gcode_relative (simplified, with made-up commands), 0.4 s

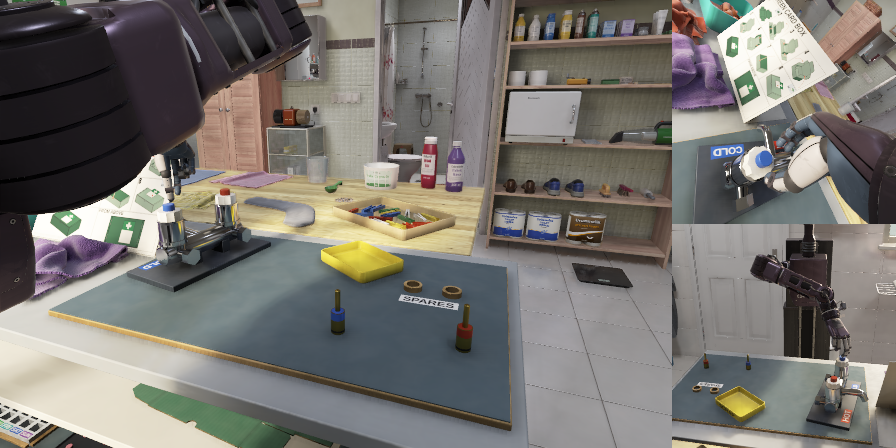R 548 128 978, 0 0 -100, 86 50 0, 35, tips 13 15 105, 20 62 105, 5 64 105, -8 34 56, -18 33 50. Base. Camera -114 -383 1155, 92 26 -30, 27 -96 -1

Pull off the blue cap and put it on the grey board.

G91 G1 X-2.4 Y5.7 Z-1.9 A-0.2 B0.2 C0.0 S30.9
M100 (thumb) 0.0 0.4 0.0
M100 (index) 0.0 -1.4 -0.3
M100 (middle) 0.0 -3.9 0.0
M100 (ring) 0.3 0.5 -1.3
M100 (little) 0.8 0.3 -0.3
